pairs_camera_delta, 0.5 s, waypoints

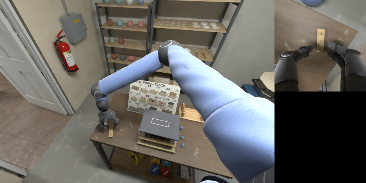R -210 258 932, 1 72 69, -100 5 -4, 46, tips 0 -35 177, 15 33 178, -15 33 178. Base. Camera 908, 0 -73 -68

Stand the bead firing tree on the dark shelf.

position x=+0 y=+47 z=+40 rotation rx=-1.0 ry=-0.9 rz=+0.2 grip=+1 thumb thumb_x=+0 thumb_y=+0 thumb_z=+0 index index_x=+0 index_y=+0 index_z=+0 middle middle_x=+0 middle_y=+0 middle_z=+0 | base forward=+0 left=+0 turn_left=+0.0
